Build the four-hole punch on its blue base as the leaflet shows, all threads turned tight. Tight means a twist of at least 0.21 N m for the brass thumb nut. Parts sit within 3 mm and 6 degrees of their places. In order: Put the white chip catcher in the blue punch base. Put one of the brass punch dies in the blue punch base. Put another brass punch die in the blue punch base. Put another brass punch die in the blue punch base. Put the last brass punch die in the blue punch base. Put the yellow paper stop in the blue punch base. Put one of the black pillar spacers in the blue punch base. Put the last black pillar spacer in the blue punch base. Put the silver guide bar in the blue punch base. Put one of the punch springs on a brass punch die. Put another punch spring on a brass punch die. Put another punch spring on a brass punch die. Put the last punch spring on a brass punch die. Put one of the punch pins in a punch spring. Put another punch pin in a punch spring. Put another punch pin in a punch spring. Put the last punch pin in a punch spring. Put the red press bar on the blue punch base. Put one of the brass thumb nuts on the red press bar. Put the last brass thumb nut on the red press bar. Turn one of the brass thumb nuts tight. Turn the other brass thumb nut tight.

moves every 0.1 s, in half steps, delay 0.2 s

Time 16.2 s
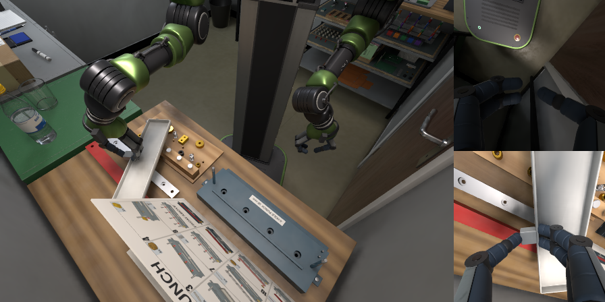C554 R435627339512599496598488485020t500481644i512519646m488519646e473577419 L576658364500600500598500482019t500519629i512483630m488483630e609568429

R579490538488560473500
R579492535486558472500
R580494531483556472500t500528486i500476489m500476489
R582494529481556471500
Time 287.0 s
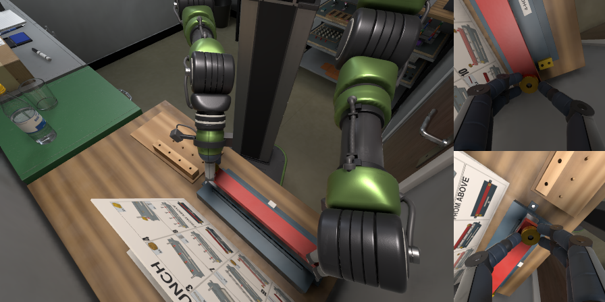C554 R493619322500600503505497600023t500479646i512519647m488520647e479567424 L552618270497600499594503533023t500521646i512481647m488482647e565551346

R500500503500584500500t500507497 L500500500500590500500t500491497i500507498m500504498
R500498503500612500500 L501500501499618501500t500490497
R500498503500630500500t500507498i500496499 L499498501499638501500t500490497i500507498m500505498
R499498501499638501500t500508498i500495499m500494499 L499498501497646500500
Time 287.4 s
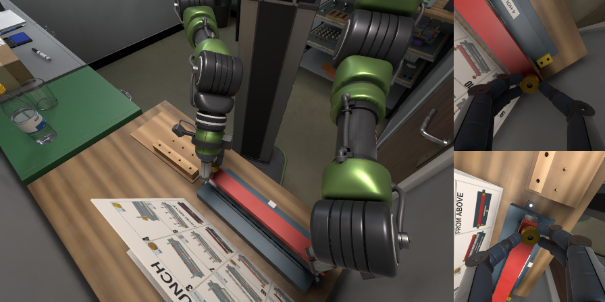C554 R493619323501600503531497595021t500480645i512518647m488519647e480566422 L552619270497600500600503505021t500522646i512482647m488483647e566553350

R499498501500642503500t500509497m500494498 L499498501499650499500
R499498501500640503500t500510497i500494498m500493498 L499498501496648499500
R499498501500630503500 L500498500496636499500
R499498501500612503500 L500498500497616500500
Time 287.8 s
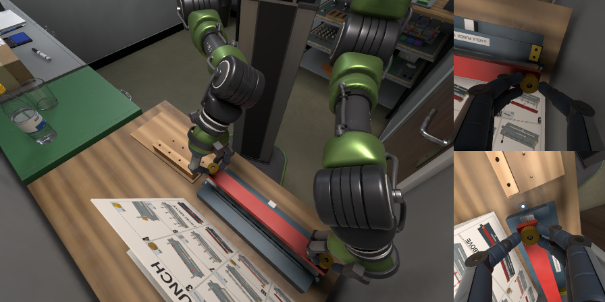C554 R493619323503600501587496549021t500480645i512518647m488519647e483565414 L552619270497600503574504433020t500521645i512483647m488484646e570559361

R499496501501576501500 L500498500497578500500
L500498500497542500500
L500498500497518500500
R499498501500506500500 Li500509497m500507498
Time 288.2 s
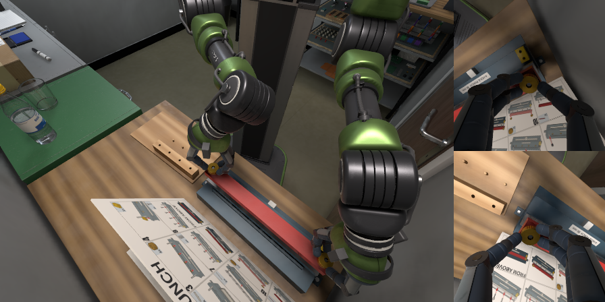C554 R493619323503600499600497492021t500480645i512518647m488519647e485563404 L552619270500600504520504402020t500520645i512482647m488483646e574562368

hold
hold
hold
R500498500500496500500t500504499i500496499m500496499 L500498500500498500500t500496499i500505499m500503499
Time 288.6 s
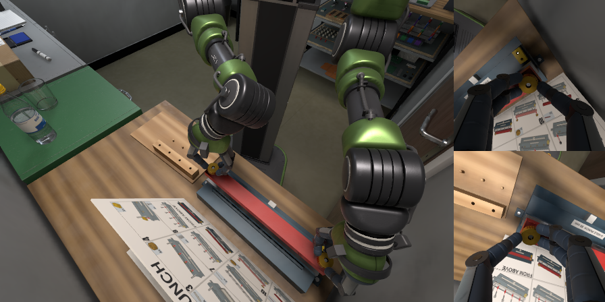C554 R493619323502600499598498480021t500481645i512518647m488519647e486562403 L552619269500600503508503400020t500520645i512482647m488483646e574563369

R500498500500492500500t500501500i500500501m500499500 L500498500500492500500t500501500i500501500m500501500
R500498500500478500500t500499500i500502500m500502500 L501498501500476500500t500502500i500499500m500499500
R500498500501458499500t500497500i500503500m500503500 L501498501500454500500t500503500i500497500m500497500
R500500500501430499500t500497500i500503500m500504500 L500500503500426500500t500503500i500497500m500497500
R500500500500408500500i500502500m500503500 L500498503500402500500
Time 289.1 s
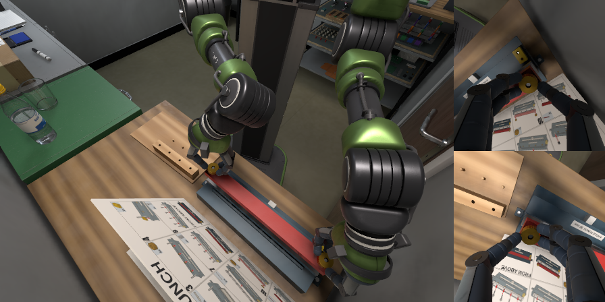C554 R493619323502600499599498484023t500480646i512520647m488520647e485562404 L552618269500600503512503401023t500521645i512481648m488481647e574562368

R500500503500392500500 L500498503500386500500t500501500i500498500
R499498504499386501500 L500496503499378499500m500498500
R499498504497382500500 L500496503499376499500i500499499
R499498501497382500500t500499500 L501496501499374499500
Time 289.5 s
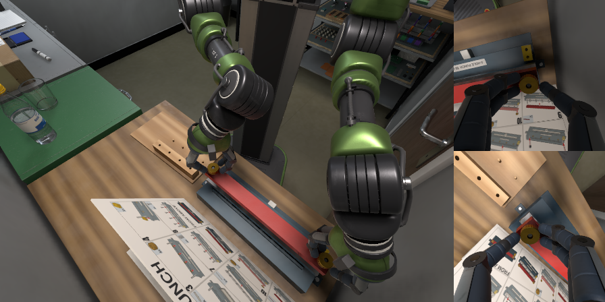C554 R493619322503600501596497529028t500477646i512522647m488523647e484564410 L552619270498600503557504418028t500524645i512478648m488479647e571561365

R499498501499382499500 L500498500500374497500
R500498500497384500500m500500499 L501498501500376497500
R500498500497394500500 L501496501500388497500
R500498500497410500500 L503496503501404499500
